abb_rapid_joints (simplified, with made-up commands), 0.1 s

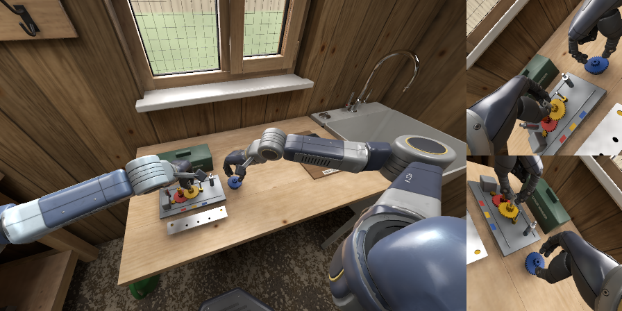R joints 58 88 -96 109 72 -51 25, 486 -157 58, 0 0 -100, 85 53 0, 30, tips 15 25 125, 23 69 125, 7 69 126, -10 40 66, -21 39 59. L joints 29 84 -90 107 49 -71 64, 488 15 79, 5 -4 -100, -94 34 -6, 4, tips 15 -37 124, 24 -57 126, 6 -56 125, -10 -42 56, -22 -42 51. Torso joints 518. Base. Head -18 43. Camera 112 -26 544, 69 -23 -69, -31 -95 0
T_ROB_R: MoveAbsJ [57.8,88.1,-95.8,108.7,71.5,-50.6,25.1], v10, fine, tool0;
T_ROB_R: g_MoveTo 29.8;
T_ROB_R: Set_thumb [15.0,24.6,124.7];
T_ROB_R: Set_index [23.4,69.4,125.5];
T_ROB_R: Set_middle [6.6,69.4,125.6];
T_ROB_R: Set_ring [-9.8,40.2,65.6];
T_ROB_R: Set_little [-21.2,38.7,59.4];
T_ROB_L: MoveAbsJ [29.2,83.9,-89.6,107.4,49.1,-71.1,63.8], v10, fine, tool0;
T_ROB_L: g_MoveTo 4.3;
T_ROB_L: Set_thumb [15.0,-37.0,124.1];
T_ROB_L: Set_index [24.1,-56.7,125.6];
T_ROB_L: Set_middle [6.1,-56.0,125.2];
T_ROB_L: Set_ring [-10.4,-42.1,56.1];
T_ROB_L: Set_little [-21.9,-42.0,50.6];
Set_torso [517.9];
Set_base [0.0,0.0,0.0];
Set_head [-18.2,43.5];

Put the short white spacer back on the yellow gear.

T_ROB_R: MoveAbsJ [57.8,88.0,-95.9,108.6,71.4,-50.6,25.1], v10, fine, tool0;
T_ROB_R: g_MoveTo 29.7;
T_ROB_R: Set_thumb [15.1,24.6,124.8];
T_ROB_R: Set_index [23.4,69.3,125.5];
T_ROB_R: Set_middle [6.6,70.4,124.8];
T_ROB_R: Set_ring [-9.9,40.3,65.0];
T_ROB_R: Set_little [-20.9,38.8,59.4];
T_ROB_L: MoveAbsJ [29.2,83.3,-90.6,107.3,48.1,-70.5,64.3], v40, fine, tool0;
T_ROB_L: g_MoveTo 0.0;
T_ROB_L: Set_thumb [16.1,-47.2,120.7];
T_ROB_L: Set_index [22.3,-51.2,123.4];
T_ROB_L: Set_middle [6.0,-52.0,123.6];
T_ROB_L: Set_ring [-10.6,-42.3,55.9];
T_ROB_L: Set_little [-21.5,-42.0,50.5];
